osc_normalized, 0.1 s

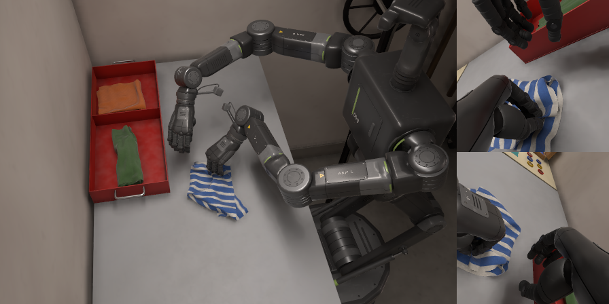R 581 -177 103, 4 10 -99, 37 92 10, 35, tips 15 22 124, 21 72 125, 4 72 125, -12 72 121, -28 75 109. L 499 -124 23, 8 3 -100, -93 -37 -9, 0, tips 15 -39 125, 21 -53 126, 6 -52 127, -13 -47 122, -28 -49 109. Base. Camera 647 752 1234, -13 -60 -79, -98 21 0

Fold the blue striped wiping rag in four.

[0.000, 0.000, 0.000, 0.000, 0.000, 0.000, 0.27, 0.000, 0.000, 0.000, 0.000, 0.000, 0.000, 0.000, 0.000, 0.000, 0.000, 0.000, 0.000, 0.000, 0.000, 0.000, 0.017, 0.006, -0.008, 0.000, 0.000, 0.000, 1.00, 0.000, 0.000, 0.000, 0.000, 0.000, 0.000, 0.000, 0.000, 0.000, 0.000, 0.000, 0.000, 0.000, 0.000, 0.000, 0.000, 0.000, 0.000]
